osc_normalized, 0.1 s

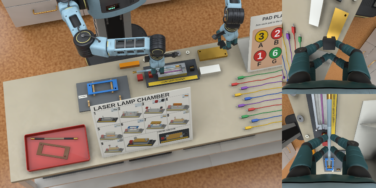R 480 38 933, -1 0 -100, 98 -21 -1, 3, tips 19 -9 131, 19 10 131, -19 10 131, -19 -9 131. L 475 390 937, 0 0 -100, -99 -11 0, 22, tips 18 19 130, 19 -19 130, -19 -4 126, -19 6 126. Base. Camera 1239 -310 2625, -36 13 -92, 36 93 -1

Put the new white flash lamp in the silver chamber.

[-0.008, 0.116, -0.026, 0.000, 0.000, 0.000, 1.00, 0.000, 0.000, 0.000, 0.000, 0.000, 0.000, 0.000, 0.000, 0.000, 0.000, 0.000, 0.000, 0.000, 0.000, 0.000, 0.000, 0.000, 0.000, 0.88, 0.000, 0.000, 0.000, 0.000, 0.000, 0.000, 0.000, 0.000, 0.000, 0.000, 0.000, 0.000, 0.000, 0.000, 0.000]
